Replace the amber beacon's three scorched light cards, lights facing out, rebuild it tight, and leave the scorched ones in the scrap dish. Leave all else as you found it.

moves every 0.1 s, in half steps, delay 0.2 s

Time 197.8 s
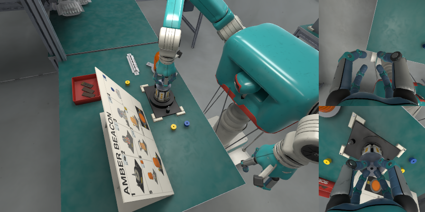C554 R519635379500600500508500400016t500485621i515500622m500515621r485500621e535555445 L582618283500600500402500519036t500525623i525500623m500475623r475500623e641583246

R502508500
R500508502
R500506500
R502506500
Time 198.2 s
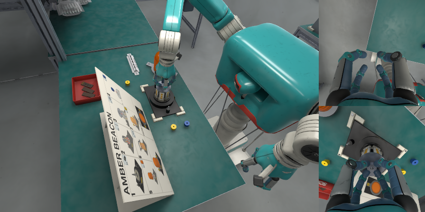C554 R519637379500600500508500400016t500485621i515500622m500515621r485500621e534556445 L582618283500600500402500519036t500525623i525500623m500475623r475500623e641583246

R502506500
R502504502
R502496502
hold
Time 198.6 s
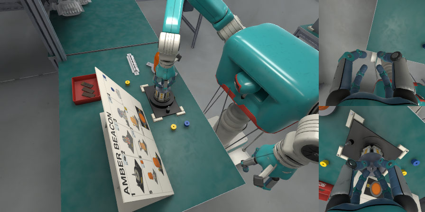C554 R519638379500600500508500400016t500485621i515500621m500515621r485500621e534556444 L582618283500600500402500519036t500525623i525500623m500475623r475500623e641583246

hold
hold
hold
Rt500504498i492501496r508501496
Rt500503499i495501498m500495498r505501498
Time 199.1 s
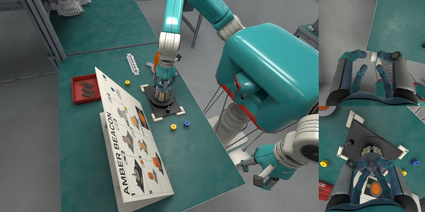C554 R519638379500600500508500400018t500484622i516500622m500516622r484500622e534556444 L582618283500600500402500519036t500525623i525500623m500475623r475500623e641583246

Rt500501500i499500500m500499500r501500500
Rt500499500i501500500m500501500r499500500
Rt500498500i502500500m500503500r498500500
Rt500496500i504500500m500504500r496500500
Rt500495500i505500500m500505500r494500500
Rt500495501i506500501m500506501r494500501
Rt500496501i505500501m500505501r495500501
Rt500496501i504500501m500504501r496500501
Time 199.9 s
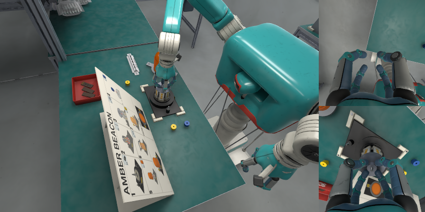C554 R519638379500600500508500400028t500479622i520500622m500520622r480500622e534556444 L582618283500600500402500519036t500525623i525500623m500475623r475500623e641583246

Ri504500501r496500501
R500492500t500497501m500503501
R502472500500498500500t500497501i503500501r497500501
R506458496500488500500t500499500i501500500r499500500
R512460490500468500500
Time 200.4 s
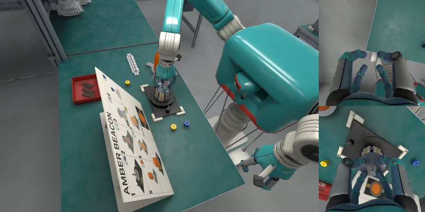C554 R519637379500600500509500400036t500475623i525500623m500524623r475500623e534555445 L582618283500600500402500519036t500525623i525500623m500475623r475500623e641583246

R517472481500448500500t500501500i499500500
R523480473500430500500t500501500
R531484463500418500500
R538488455500412500500
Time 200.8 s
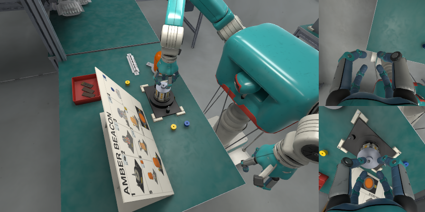C554 R521630376500600500536500407037t500475623i525500623m500525623r475500623e534555443 L582618283500600500402500519036t500525623i525500623m500475623r475500623e641583246

R544492448500410500500
R546496444500410500500
R548496442500410500500
R550498440500410500500e504512444
